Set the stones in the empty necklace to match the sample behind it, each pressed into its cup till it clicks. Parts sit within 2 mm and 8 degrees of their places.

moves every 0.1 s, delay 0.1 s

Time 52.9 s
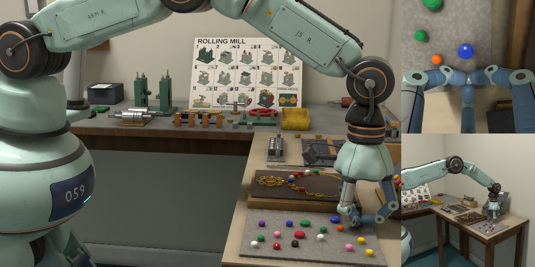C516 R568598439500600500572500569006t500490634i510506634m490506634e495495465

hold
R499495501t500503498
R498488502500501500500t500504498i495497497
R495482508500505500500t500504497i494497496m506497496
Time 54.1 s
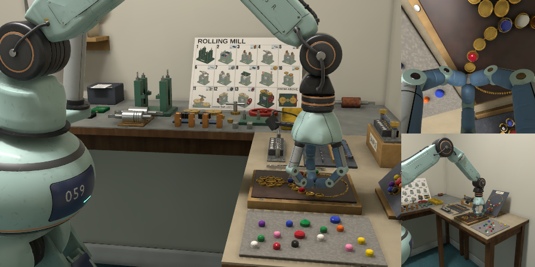C516 R552591462500600500589500545006t500489632i510506632m490505632e486472476

R499501502500501500500
Rt500510493i488492490m512492490
hold
R500501499t500511492i486492489m513492489
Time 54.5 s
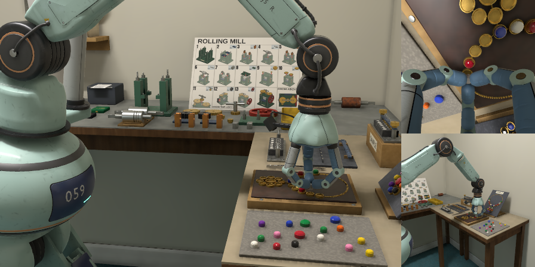C516 R552591463500600500590500544006t500489632i510506632m490505632e486472477

R500505499i486491488m514491488
R500508499
R500509499t500512491i485491487m515491487
R500508499i484490486m516490486
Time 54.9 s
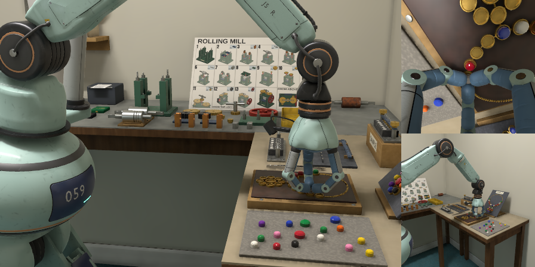C516 R552594462500600500590500544006t500489632i510506632m490505632e487473476

R500509500t500513490i483490485
R500511500m517489485
R500511500i482490484m518490484
R500510500
R500504500
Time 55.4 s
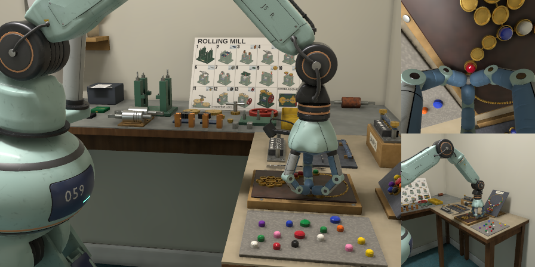C516 R551594462501600500590499544006t500489631i510506631m490505631e487473476

R500498500
R500497500
hold
hold
R500499500t500507495i490494493m510494493
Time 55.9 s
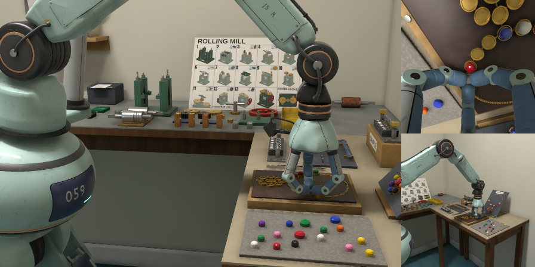C516 R551594462500600500590500544006t500490632i510506632m490505632e487473476

R500500500t500500499i499500500m501500500
R500499500t500498500i502501500m498501500
R500498500t500495500i504502500m496502500
R500493500t500494500i505503500m495503500
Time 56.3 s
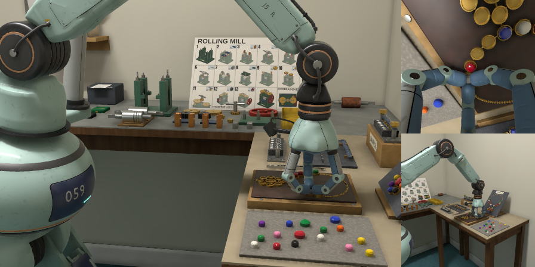C516 R552593462500600500590500544009t500487632i511506632m489506632e487473476

R500490498
R499490489500497500500t500498500
R499492478500494500500
R499497462500492500500
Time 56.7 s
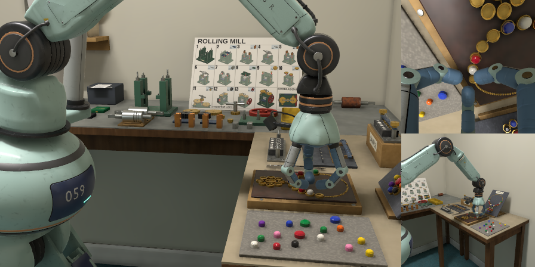C516 R551589457500600500588500548018t500483632i515509632m486508632e485471474

R499502450500492500500
R498510448500493500500
R498515453500493500500
R499516466500494500500
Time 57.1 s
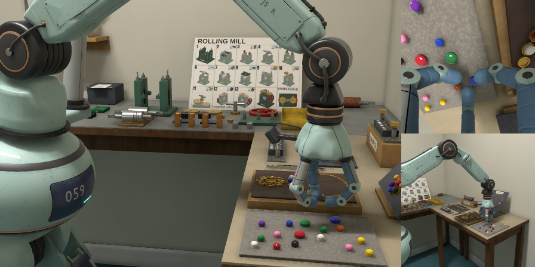C516 R551593436500600500582500558018t500483632i515509633m485508632e486478464

R500513480500495500500
R500507491
R500502497499499500500
hold
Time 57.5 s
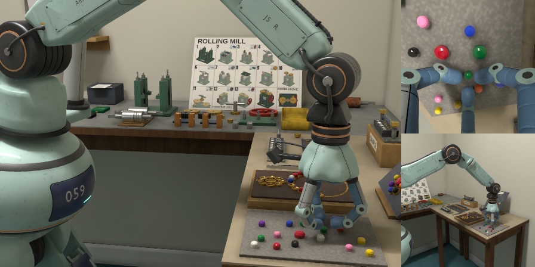C516 R551596430500600500579500562018t500483632i515509633m485508632e487482460

hold
R500505501t500505500i496498500m504498500
R499509502
R499507502t500505500i496497500m504498500
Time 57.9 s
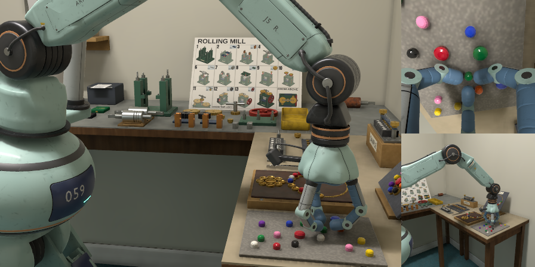C516 R551598431500600500579500562012t500487632i512507633m488507633e488483460

Rt500504500i496497500m504497500
R500501500t500504500i496497500m504497500
Rt500499500i499500499m501499499
R500501500t500502498i495498496m505497496
R500500500
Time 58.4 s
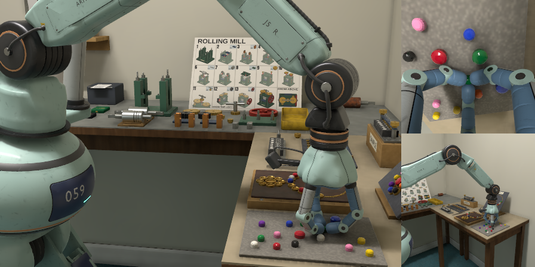C516 R551598431500600500579500562007t500488633i510506633m490506633e488483460

R500494500t500504498i495497497
R500488501
R502482510t500505498i495496497m505497497
R504480521t500505497i494496496m506496496
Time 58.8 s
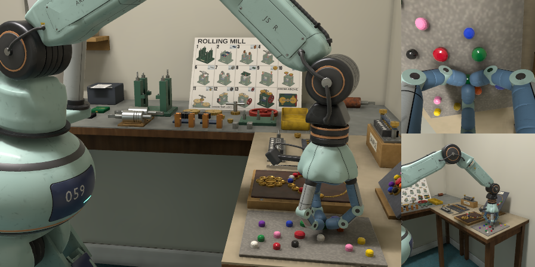C516 R551595431500600500579500562006t500489633i509506632m491505632e486480462

R506483536t500506496i493495495m507496495
R508488547
R509496549t500507495i492494494m508495494
R508502543
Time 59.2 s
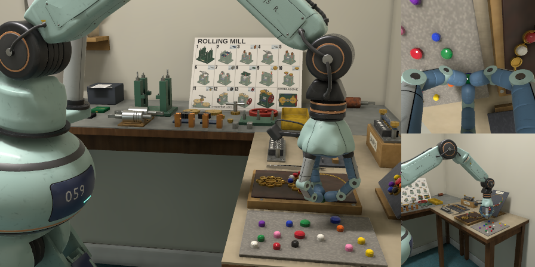C516 R554588448500600500579500562006t500489633i509506633m491506633e486474471

R505506531t500508495i491493493m510494493
R503507519t500508494i490493492m510494492
R502505508
Rt500510493i489492491m511493491
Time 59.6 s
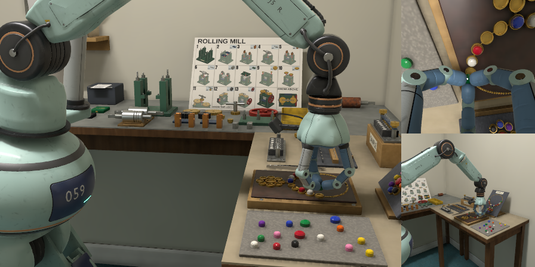C516 R555591460500600500579500562006t500489633i509506633m491505633e488475476

R500500500t500510492i488491490m512493490
hold
Rt500511492i488491489m513492489
R500504500
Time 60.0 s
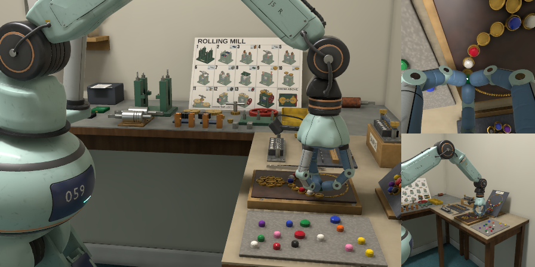C516 R556591460500600500579500562006t500489633i509506633m491505633e488475475

R500508499
R500509499
R500508500
R500508500t500512491i486489488m515491488
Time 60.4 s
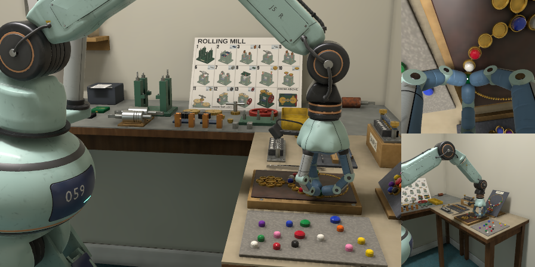C516 R556594460500600500579500562006t500489633i509506633m491505633e489476475

R500511500t500514489i484488486m516490486
Ri483488484m517489484
Ri482489484m518489484
R500504500
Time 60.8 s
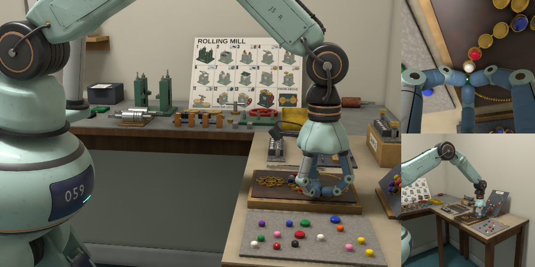C516 R556594460501600500579500562006t500489632i509506632m491505632e489477475

R499498500
R499497500
hold
hold
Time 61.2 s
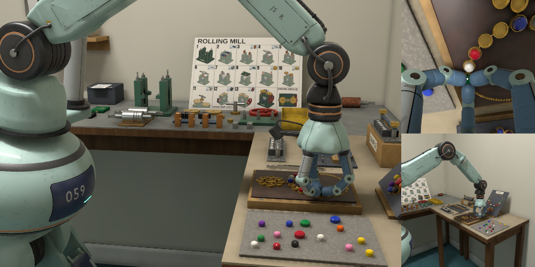C516 R556594460500600500579500562006t500489633i509506633m491505633e489476475

R500499500t500508495i490494492m510494492
Rt500499500i500499500m501500500
Rt500498500i502501500m498501500
R500497500t500495500i504502500m496502500
R500493500t500494500i506503500m494503500
R499490499500501500500
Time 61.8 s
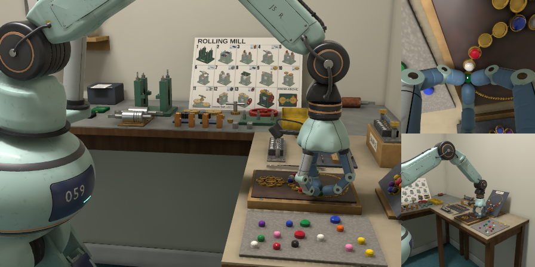C516 R556592460500600500579500562014t500485633i513507633m487507633e488475475

R495490494500507500500
R490492488500513500500
R483496479500515500500
R478498471500515500500
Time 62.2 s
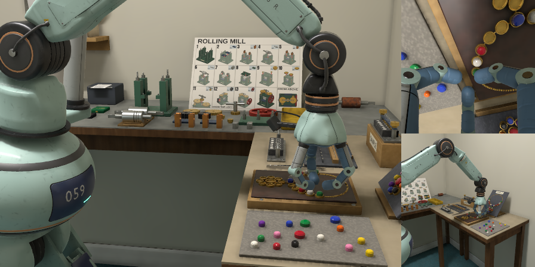C516 R551589455500600500588500548019t500483633i515509633m485509633e485472473

R475500466500516500500
R474500464500517500500
R474501465500517501500
R474503465500517501500
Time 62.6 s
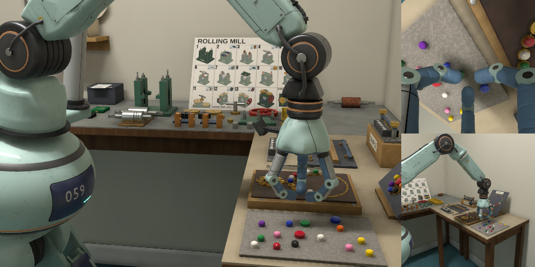C516 R540589439500600500597500525019t500483633i515509633m485509633e480468466

R476509469500515500500
R480514473499514500500
R485516481499512500500
R492513488500510500500
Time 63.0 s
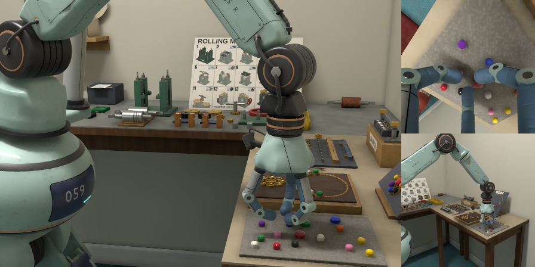C516 R531594427500600500600500503019t500483633i515509633m485509633e478469459

R496507495
R499502499500502500500
hold
hold
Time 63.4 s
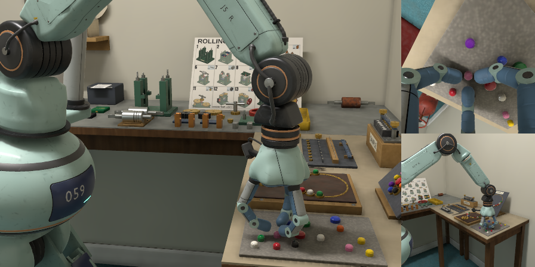C516 R530596426500600500600500498019t500483633i515509633m485509633e478471458

R501505499t500506500i495497500m505497500
R501509499
R500507499t500505500i495497500m505497500
R500503500t500505500i495497500m505497500
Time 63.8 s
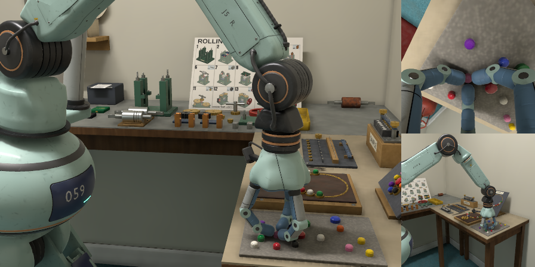C516 R531598426500600500600500498008t500488633i511506633m489506633e479472457

Rt500499500i497499500m505497500
Rt500502498i496497497m504498497
Rt500503497i495497495m505497495
R500501500m505498495
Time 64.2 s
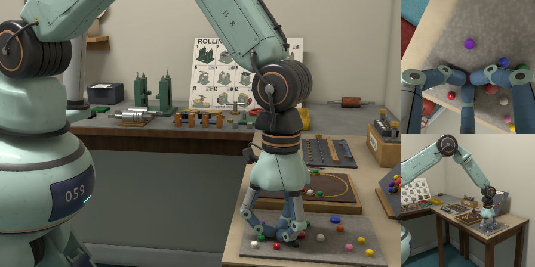C516 R531598426500600500600500498006t500488632i510505633m491505633e479472457

R499495500
R500488502t500504498
R501482509500501500500i494497496m506497496
R503480517t500505497i494496496
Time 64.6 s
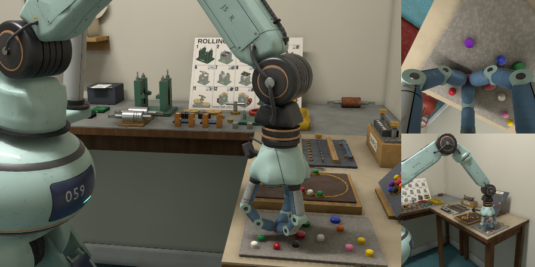C516 R531594427501600500600499497006t500489632i510506632m491505633e477469459

R505483530500502501500i493496495m507496495
R506488540500502501500t500506496i492495494m508496494
R507494546500502500500
R508499548500502500500t500507495i491494493m509495493
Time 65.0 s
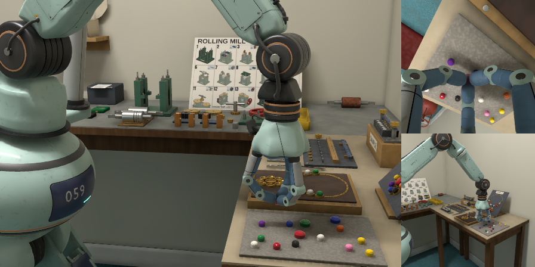C516 R533588444500600500600500495006t500489632i510506633m491505633e476463468

R508500549500502500500
R508500548500502500500t500508495i490493492m510494492
R508500548501503500500t500508494i489493491m511494491
R508501548
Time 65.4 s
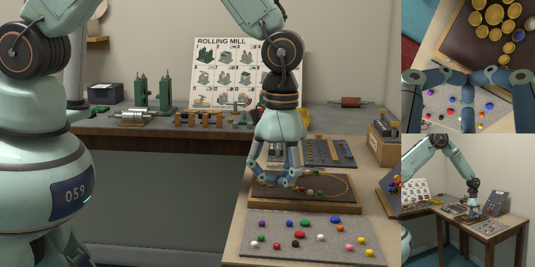C516 R537588465500600499600500491006t500489632i510506632m491505633e478462478

R507502543501502500500t500510493i488492490m512493490
R506504537500502500500
R505506526i487491489m513492489
R503507515501501500500t500511492i486491488m514492488
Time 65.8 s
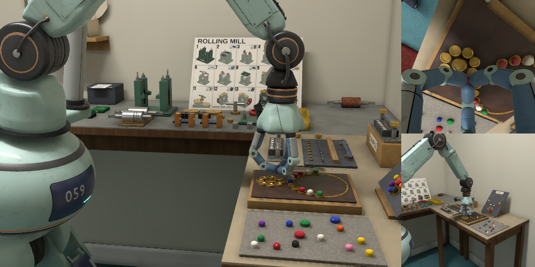C516 R539590481500600499599500489006t500489632i510506632m491505633e480462485

R501505507
Rt500512491i485490487m515491487
Ri484490486m516490486
Rt500513490m516490485
Ri483489485m517490485
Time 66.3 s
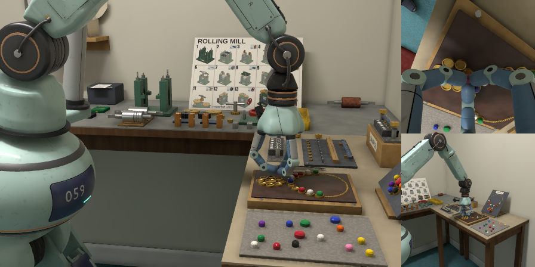C516 R539591483500600500599500488006t500489632i510506632m491505633e481463486

R500503500t500514489i483489484m518489484
R500507500
R500509500
R500508499
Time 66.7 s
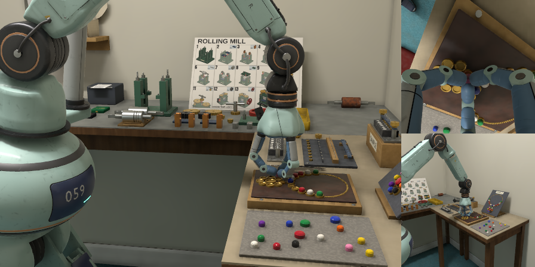C516 R539593483500600500599500488006t500489633i510505633m491505633e482465486

R500508499
R500511500
hold
R500509500t500514490i481490484m518490484
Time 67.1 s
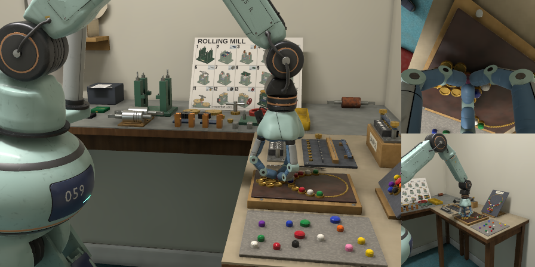C516 R539594483500600500599500488006t500488632i510505632m491505632e483465486

R500503500
R500498500
R500497500
hold
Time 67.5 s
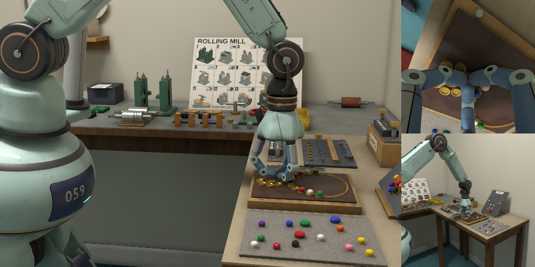C516 R539594483500600500599500488006t500489632i510505633m491505633e482465486

hold
R500499500t500507495i490494492m510494492
Rt500499500i499500500m501500500
Rt500498500i502501500m498501500
R500497500t500495500i504502500m496502500
R500493500t500494500i506503500m494504500
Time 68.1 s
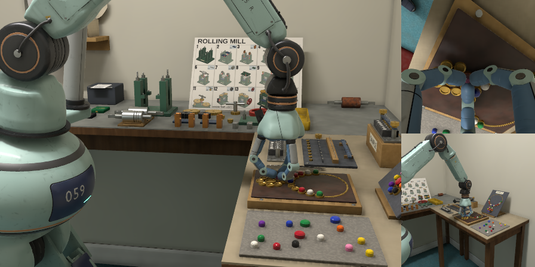C516 R539593483500600500599500488009t500486633i511506633m489506633e482464486

R499490498t500496500
R497490491500501500500
R495493482500502500500i501501500
R492496469500502500500
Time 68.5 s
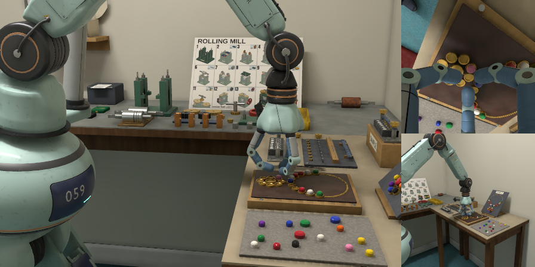C516 R538589479500600500599500487019t500482633i515508633m485509633e479462484

R489499458500502500500
R487500452500502500500
R486500449499502500500
R486500450499502500500
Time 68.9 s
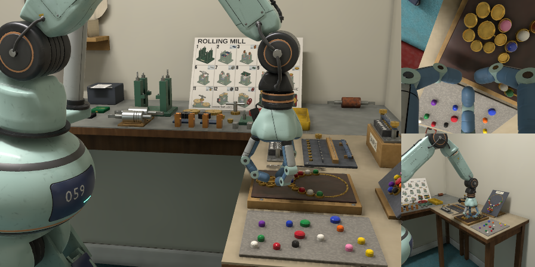C516 R533589459500600500599500484019t500482633i515509633m485509633e477461475

R486500450500503500500
R486501449
R486502449499502500500
R487508454499502500500
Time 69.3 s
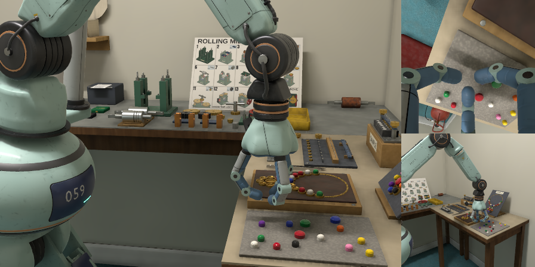C516 R527589436500600500598500480019t500482633i515509633m485509633e474462464

R489515461500502500500
R493516472
R496513483499501500500
R498507493
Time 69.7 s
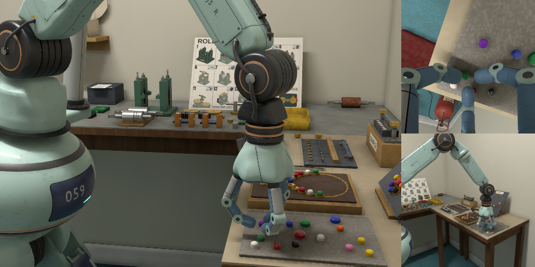C516 R524595423500600500598500478019t500482633i515509633m485509633e475468456

hold
hold
hold
R500505501t500505500i495497500m505497500
R500510501
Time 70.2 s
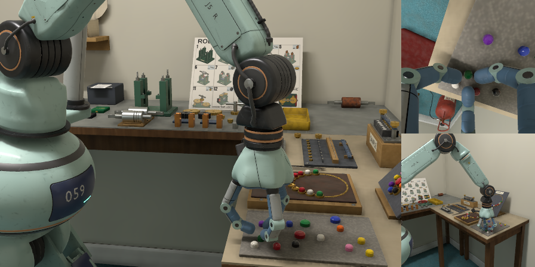C516 R524596423501600500598499478019t500483633i515509633m485509633e475469456

R500508501t500505500m505497500
R501503500t500504500i495497500m505497500
Rt500504500i495497500m505497500
Rt500502498i496498497m504498496
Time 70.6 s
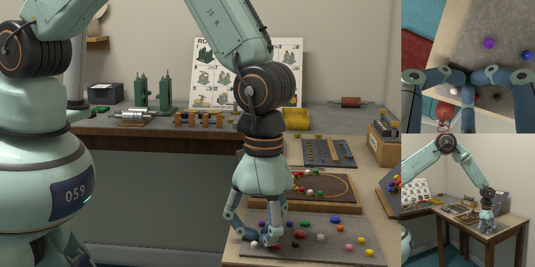C516 R524598423500600500598500478007t500488633i510506634m490506634e476470456

Rt500503497i496497495m505497495
R500500500
R499495500
R500488501i495498497
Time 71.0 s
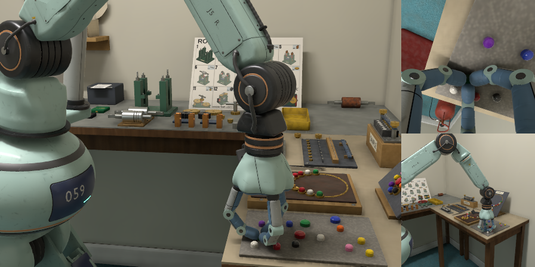C516 R524598423500600500598500478006t500488632i510505632m491505632e476469456

R502482508500499501500t500504497i494497496m505497496
R505479518500498501500i493497495m506497495
R509483529500497500500
R513489539500497500500t500505496i492496494m508496494
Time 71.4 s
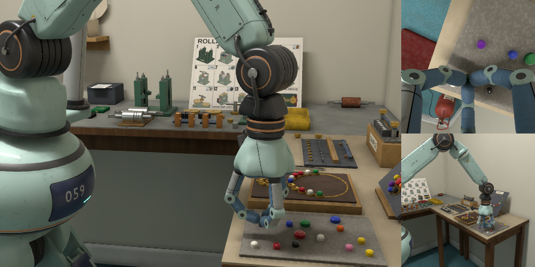C516 R525590428500600500598500480006t500489632i510505632m491505632e474464462

R514495545500497500500
R514498547501497500500t500506496i491495493m509495494
R515500547501497500500t500507496i490494493m510495493
R515500547500497500500t500507495i489494492m510494492
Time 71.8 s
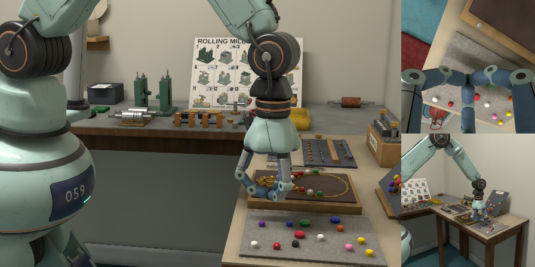C516 R531588448500600500599500484006t500489632i510505632m491505632e476461471

R515500547500496500500
R515500547501496500500t500508494i488493490m512494491
R513502543501497500500
R511504536500498500500t500509493i487493489m513493490
